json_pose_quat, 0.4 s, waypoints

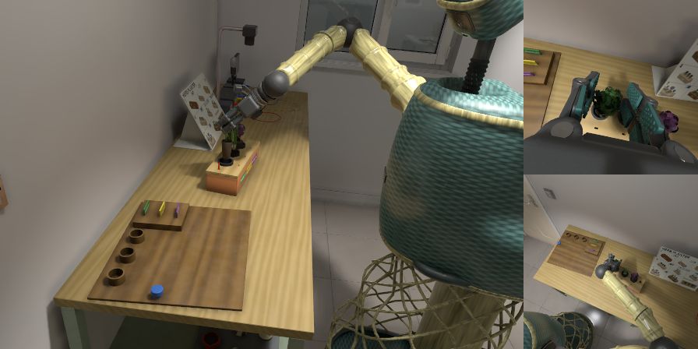R 746 -162 243, 71 1 -70, 1 -100 0, 48. Base. Camera 349 1071 735, 18 -87 -47, -97 -24 8
{"arm": {"position": [0.746, -0.162, 0.243], "rotation": [0.003, -0.922, -0.006, -0.386], "gripper": 0.048}, "base": [0.000, 0.000, 0.000]}

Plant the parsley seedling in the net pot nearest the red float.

{"arm": {"position": [0.746, -0.165, 0.238], "rotation": [0.001, -0.923, -0.004, -0.385]}}
